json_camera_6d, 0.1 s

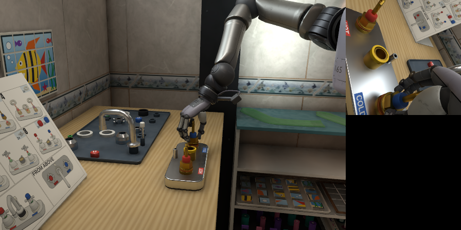R 58 64 945, -1 96 29, -93 10 -36, 25, tips 13 20 104, 20 57 105, 6 58 106, -8 34 55. Base. Camera 396, 1 -96 -29
{"arm": {"position": [0.058, 0.064, 0.945], "rotation": [0.376, 0.273, -0.886, -0.927, 0.101, -0.362], "gripper": 0.025, "thumb": [0.013, 0.020, 0.104], "index": [0.020, 0.057, 0.105], "middle": [0.006, 0.058, 0.106], "ring": [-0.008, 0.034, 0.055]}, "base": [0.000, 0.000, 0.000]}

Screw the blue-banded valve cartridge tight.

{"arm": {"position": [0.057, 0.063, 0.944], "rotation": [0.175, 0.285, -0.942, -0.985, 0.046, -0.169], "gripper": 0.023, "thumb": [0.013, 0.022, 0.104], "index": [0.020, 0.055, 0.105], "middle": [0.006, 0.056, 0.105], "ring": [-0.008, 0.034, 0.055]}, "base": [0.000, 0.000, 0.000]}
